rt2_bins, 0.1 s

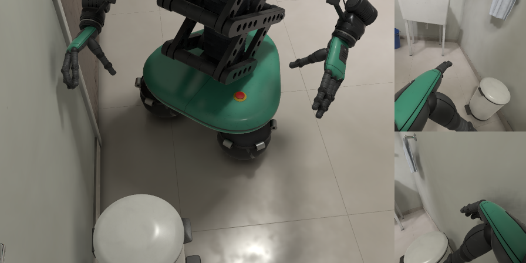R 527 -73 644, 39 70 -59, 92 -24 31, 96, tips 15 -12 123, 21 106 124, 4 106 125, -13 107 122, -28 104 102. L 298 400 700, 47 -57 -67, -76 -65 2, 96, tips 15 12 123, 27 -143 98, 4 -152 103, -17 -136 106, -33 -114 96. Camera 1075 624 1559, -49 -33 -81, -56 83 0

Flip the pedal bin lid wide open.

0 128 128 121 128 128 128 0 128 128 128 128 128 128 128 128 128 128 128 128 128 128 128 128 128 121 128 128 128 0 128 128 128 128 128 128 128 128 128 128 128 128 128 128 128
